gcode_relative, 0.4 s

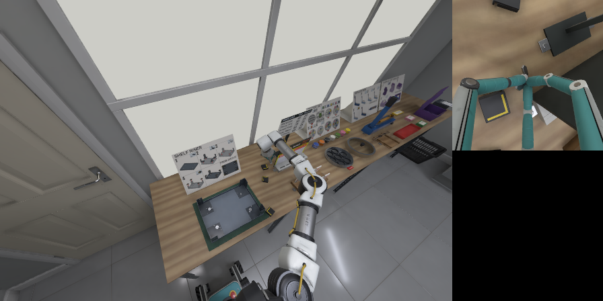R 653 -663 43, 6 -45 -89, -80 -56 23, 3, tips 0 -10 198, 4 3 197, -8 5 199. Base. Camera 166 -46 964, 59 -29 -75, -44 -90 0

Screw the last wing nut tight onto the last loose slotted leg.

G91 G1 X-31.5 Y37.9 Z5.0 A0.5 B-0.2 C-4.5 S0.0
M100 (middle) 1.0 0.0 -0.9
